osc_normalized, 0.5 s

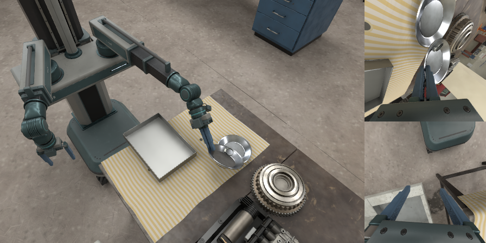R 433 -308 754, 0 1 -100, 34 94 0, 80. L 827 187 845, 77 -16 -62, 59 53 61, 3. Camera 1132 -227 1673, -46 39 -79, 63 77 1

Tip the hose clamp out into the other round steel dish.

[0.000, 0.000, 0.000, 0.000, 0.000, 0.000, -1.00, -0.085, 0.080, 0.062, -0.437, 0.070, -0.034, 1.00]
